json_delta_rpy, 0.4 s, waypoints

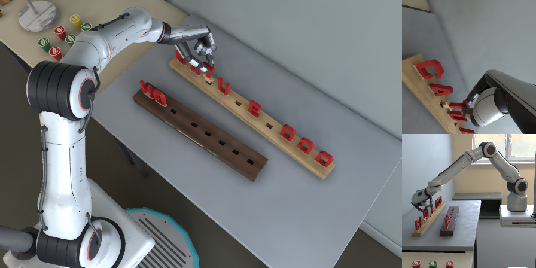R 728 151 132, 4 -65 -76, 100 -1 5, 0, tips 21 50 176, 23 77 178, 9 62 93, -14 58 82, -31 58 74. Base. Camera 193 -308 1035, 31 30 -90, 66 -75 -2

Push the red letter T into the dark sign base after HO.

{"arm": {"position": {"x": -5.8, "y": 0.2, "z": 3.4}, "rotation": {"roll": -0.1, "pitch": 0.0, "yaw": 0.0}, "thumb": {"thumb_x": 2.1, "thumb_y": 17.6, "thumb_z": -5.9}, "index": {"index_x": 2.9, "index_y": -17.1, "index_z": -6.4}, "middle": {"middle_x": 0.0, "middle_y": 1.0, "middle_z": -3.6}, "ring": {"ring_x": 0.0, "ring_y": 2.1, "ring_z": -2.6}, "little": {"little_x": -0.1, "little_y": 1.2, "little_z": -2.5}}, "base": {"forward": 0.1, "left": -0.1, "turn_left": 0.0}}
